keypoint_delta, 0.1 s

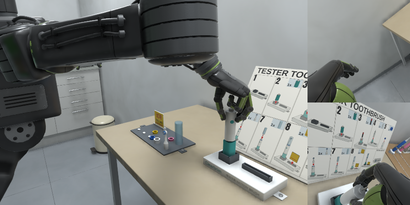R 202 217 578, 1 100 8, 97 1 -24, 21, tips 15 27 124, 23 64 126, 6 63 125, -10 43 56, -22 42 51. L -350 127 1187, 0 100 0, -85 0 -53, 96, tips 15 12 123, 21 -106 124, 4 -106 125, -13 -107 122, -28 -104 102. Base. Camera 379, -1 28 96, 100 5 0

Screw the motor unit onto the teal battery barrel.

R496501503525501502487500490t503517495i498488496m500495498r500499500l500500500 L500500500500500500500500500 B500500500
